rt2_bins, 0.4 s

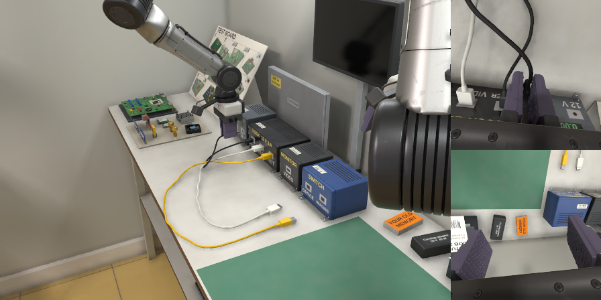R 170 -190 274, 1 29 -96, 21 94 29, 94. L 393 344 71, 0 0 -100, 51 86 0, 11. Base. Camera -518 -371 604, 70 56 -45, 61 -79 -5

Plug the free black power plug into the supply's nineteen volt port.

0 128 128 128 128 128 128 0 155 147 112 128 127 131 255 128 128 128
